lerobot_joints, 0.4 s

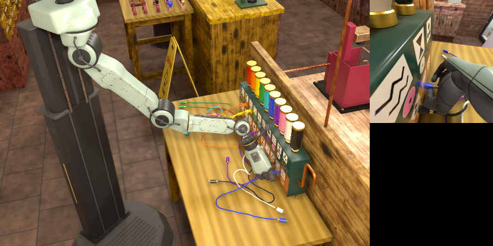R joints -37 35 47 -30 -57 107, 708 383 41, 24 45 -86, 67 -71 -19, 12, tips 22 34 128, 24 78 130, 8 52 85, -13 49 76. Torso joints 717. Base. Camera 1251 -811 1331, -52 60 -61, 78 62 -6
{"j1.pos": -36.9, "j2.pos": 34.8, "j3.pos": 46.7, "j4.pos": -29.8, "j5.pos": -56.7, "j6.pos": 106.9, "grip.pos": 10, "thumb_x.pos": 21.8, "thumb_y.pos": 34.4, "thumb_z.pos": 128.3, "index_x.pos": 23.6, "index_y.pos": 77.9, "index_z.pos": 130.0, "middle_x.pos": 8.1, "middle_y.pos": 52.0, "middle_z.pos": 85.4, "ring_x.pos": -13.2, "ring_y.pos": 48.9, "ring_z.pos": 75.6, "t1.pos": 717.4, "forward.pos": 0.0, "left.pos": 0.0, "turn_left.pos": 0.0}

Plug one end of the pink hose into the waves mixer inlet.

{"j1.pos": -39.6, "j2.pos": 26.6, "j3.pos": 68.2, "j4.pos": -28.1, "j5.pos": -69.9, "j6.pos": 102.2, "grip.pos": 11, "thumb_x.pos": 21.8, "thumb_y.pos": 33.7, "thumb_z.pos": 128.4, "index_x.pos": 23.4, "index_y.pos": 78.5, "index_z.pos": 130.3, "middle_x.pos": 8.1, "middle_y.pos": 52.1, "middle_z.pos": 89.4, "ring_x.pos": -13.3, "ring_y.pos": 48.2, "ring_z.pos": 79.6, "t1.pos": 717.3, "forward.pos": 0.1, "left.pos": 0.0, "turn_left.pos": 0.0}
